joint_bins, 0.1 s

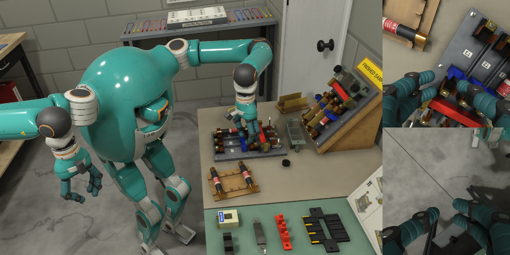R joints 105 121 -66 126 115 -95 -60, 330 -405 173, 0 0 -100, -5 100 0, 17, tips 0 -17 145, 12 16 146, -12 16 147. L joints 103 57 -61 106 94 -98 54, 480 119 89, 1 -1 -100, -95 32 -2, 26, tips 0 22 145, 12 -23 146, -12 -20 146. Torso joints 410. Base. Camera 965 -596 772, -59 56 -59, 74 66 -11

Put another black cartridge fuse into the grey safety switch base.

128 128 128 128 128 128 128 33 128 128 128 128 128 128 128 128 128 131 120 126 120 123 129 158 60 128 128 128 128 128 128 128 128 128 128 128 128 128
